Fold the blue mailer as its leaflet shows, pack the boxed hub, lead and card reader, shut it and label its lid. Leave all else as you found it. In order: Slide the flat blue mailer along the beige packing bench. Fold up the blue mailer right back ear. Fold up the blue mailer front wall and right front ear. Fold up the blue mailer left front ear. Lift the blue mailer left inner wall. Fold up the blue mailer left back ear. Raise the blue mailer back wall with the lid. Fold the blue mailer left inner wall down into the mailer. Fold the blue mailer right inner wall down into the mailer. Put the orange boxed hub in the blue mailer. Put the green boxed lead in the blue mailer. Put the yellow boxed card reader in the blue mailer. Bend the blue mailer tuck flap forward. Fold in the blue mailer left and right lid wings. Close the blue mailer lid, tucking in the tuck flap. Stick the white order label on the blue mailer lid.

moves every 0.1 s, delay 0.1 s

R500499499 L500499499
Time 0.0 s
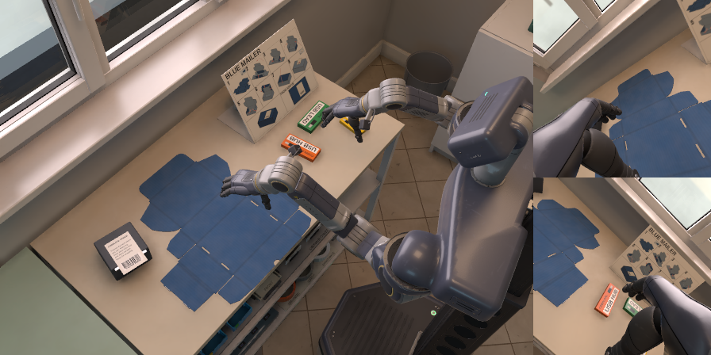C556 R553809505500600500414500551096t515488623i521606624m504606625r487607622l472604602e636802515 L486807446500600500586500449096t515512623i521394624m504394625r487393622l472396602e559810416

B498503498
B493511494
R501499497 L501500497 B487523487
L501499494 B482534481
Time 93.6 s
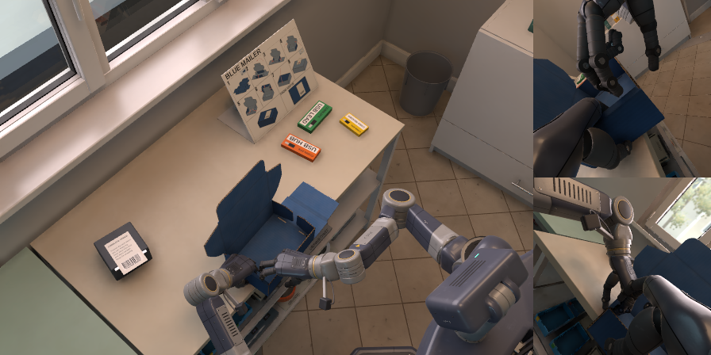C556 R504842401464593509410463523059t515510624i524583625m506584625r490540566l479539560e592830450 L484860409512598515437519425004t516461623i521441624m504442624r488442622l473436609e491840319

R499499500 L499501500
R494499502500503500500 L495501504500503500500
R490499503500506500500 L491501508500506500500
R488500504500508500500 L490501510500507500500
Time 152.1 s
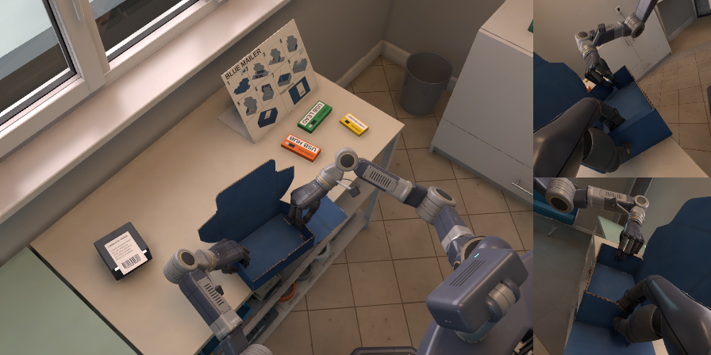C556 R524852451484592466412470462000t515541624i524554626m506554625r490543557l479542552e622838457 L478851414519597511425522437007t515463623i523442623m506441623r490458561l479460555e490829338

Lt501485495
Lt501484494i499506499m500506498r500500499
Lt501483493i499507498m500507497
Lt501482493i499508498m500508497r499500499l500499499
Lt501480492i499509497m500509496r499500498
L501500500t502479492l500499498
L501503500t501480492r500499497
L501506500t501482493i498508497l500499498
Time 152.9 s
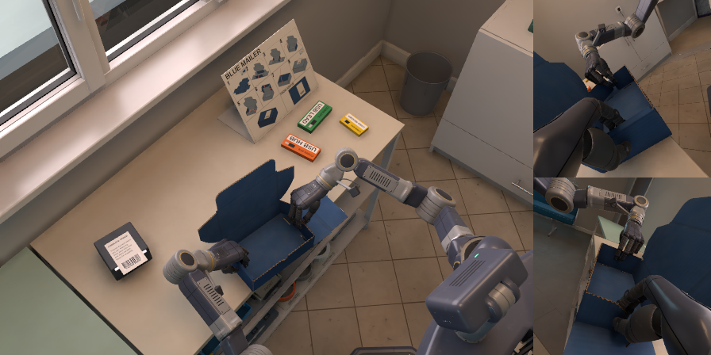C556 R524852451484592466412470462000t515541624i524554626m506554625r490543557l479542552e622838457 L478851414520597511426522437004t515462623i524443624m506442624r490458559l478459553e490829338

L501508500t501484494i498507498m499507497r500499498
L502511500t500485494i499506498
L502514500t500486495m499506498
L501516500t502485495r500500499
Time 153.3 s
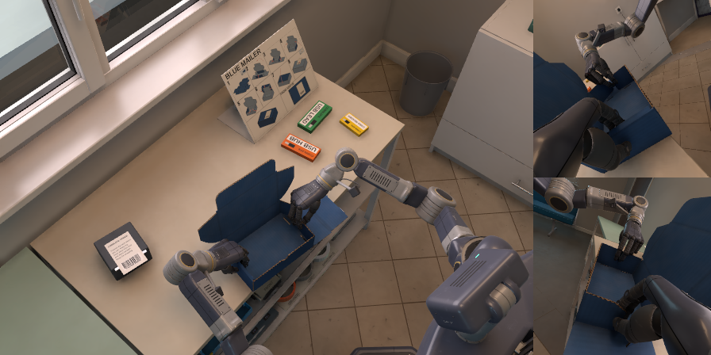C556 R524852451484592466412470462000t515541624i524554626m506554625r490543557l479542552e622838457 L478851414519597512425522437004t515462623i523443624m506442624r490457557l478458551e490829337

L501516500t502486495
hold
hold
hold
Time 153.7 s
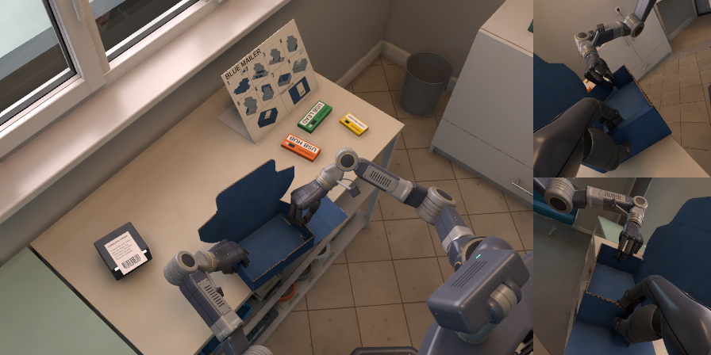C556 R524852451484592465412470462000t515541624i524554626m506555625r490543557l479542552e622838457 L478852414519597513425522438005t515462623i523443624m506443624r490456557l478458551e490830338

Lm500505498
hold
Li499505499
Lt501486496
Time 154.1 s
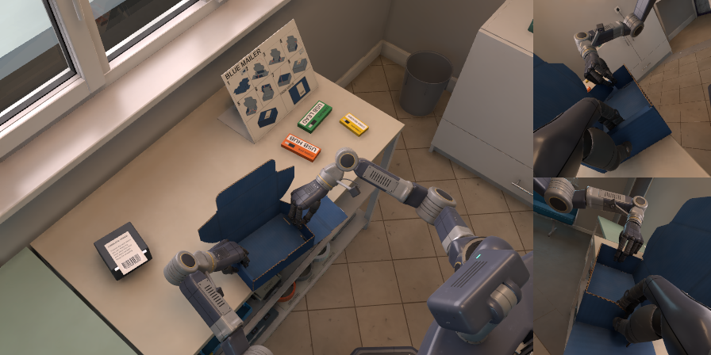C556 R524852451484592465412470462000t515541624i524554626m506555625r490543557l479542552e622838457 L478852414519597513425522438005t515462623i523443624m506443624r490456557l478458551e490830338

hold
Lt503477491i498510496m500510496
L502514500t503475489i498511495m500511495
L502513500t501488496i499505498m500505498
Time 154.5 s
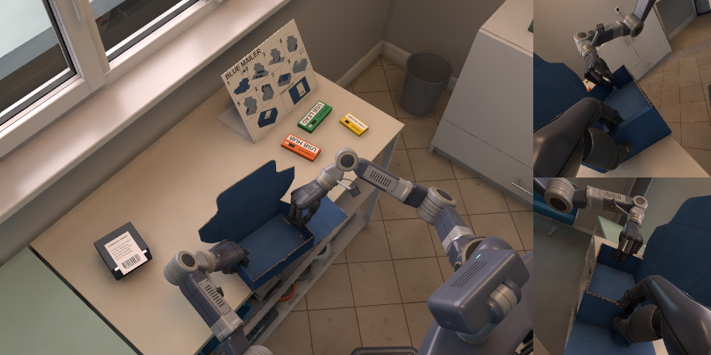C556 R524853451484592465412470462000t515541624i524554626m506555625r490543557l479542552e622838457 L478852414519597513425522438005t515462623i523443625m506443624r490456557l478458551e490830338

L502512500t500501500i500499500m499500500r500500501
L502509500t500502500i500498500m499498500r500500501
L501505500t500499500i500499500m499500500r500500501e499498500
L501500500t500499500i500499500m500499500r500500501
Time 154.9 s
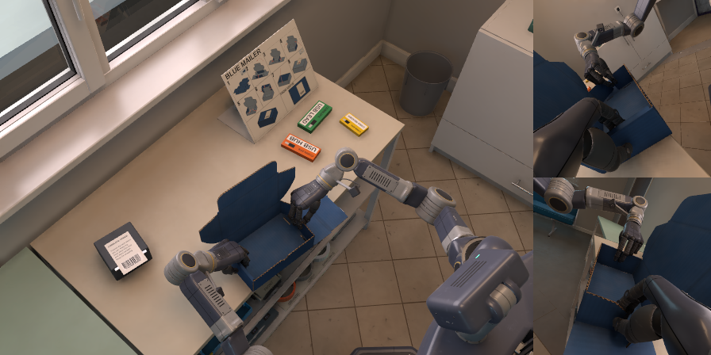C556 R524853451484592465412470462000t515541624i524554626m506555625r490543557l479542552e622838457 L478852414519597512425522438009t515465623i523442624m506442624r490456556l478458551e490830337

L501496500t500499500m500499500
L501492500t500507500i500492501m500492500r500501502l500501502
L501489500t500510500m500492501r500503504
L501491500t500509500m501494501r500502504l501502505
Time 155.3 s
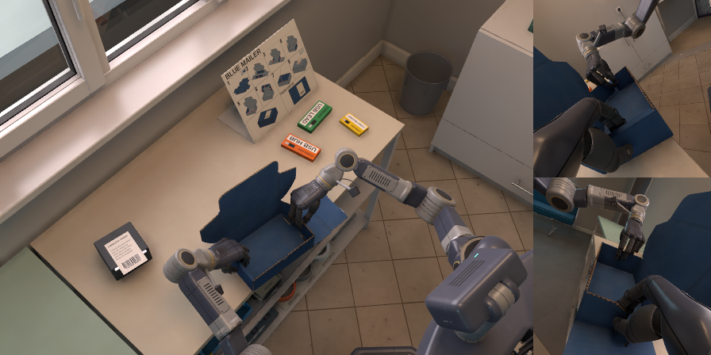C556 R524853451484592465412470462000t515540624i524554626m506555625r490543557l479542552e622838457 L478849415520597511425522437021t515471624i523435625m506435624r490458559l478459553e490828338

Lt500504501i500498500l501501503
Lr500500502l500499503
Lt500499500m500499500r500500502l500500502
Lr500500502
Li500499500r500500502
